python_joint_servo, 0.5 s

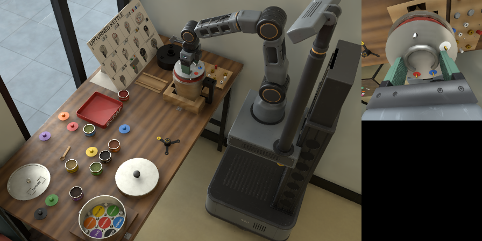R joints -3 6 112 0 61 7, 442 22 205, 0 0 -100, -6 -100 0, 71. Torso joints 432. Base. Camera -59 1211 1420, 26 -57 -78, -91 -42 0
arm.servo_j([-0.056, 0.109, 1.963, 0.002, 1.069, 0.119])
arm.gripper.move(0.071)
torso.move(0.432)
base.move(0.000, 0.000, 0.000)

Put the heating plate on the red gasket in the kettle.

arm.servo_j([-0.056, 0.133, 1.989, 0.001, 1.018, 0.120])
arm.gripper.move(0.086)
